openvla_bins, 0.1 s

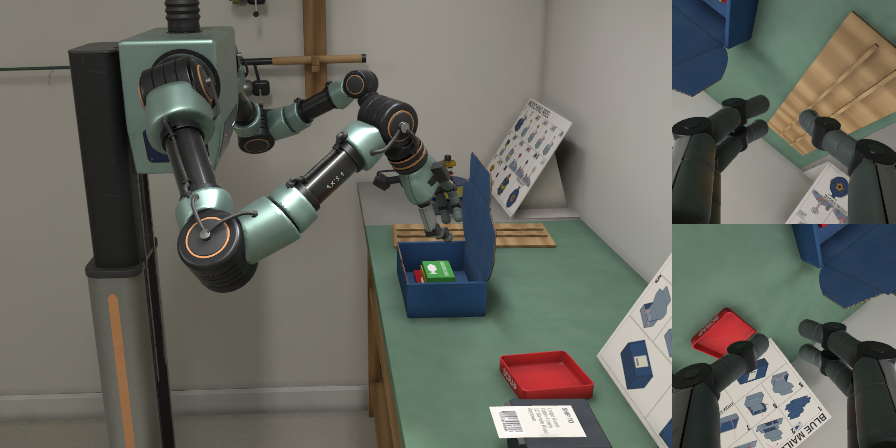R 188 1 1293, 47 66 58, 28 -74 62, 25, tips 0 -22 146, 12 20 146, -12 20 146. L 178 -140 1880, 50 87 -6, -30 23 92, 25, tips 0 21 146, 12 -20 147, -12 -21 147. Base. Camera 664, -2 -95 -31

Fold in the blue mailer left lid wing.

128 134 130 128 128 128 51 128 128 128 128 128 128 128 128 128 128 133 130 128 128 128 50 128 128 128 128 128 128 128 128 128 128 128 128
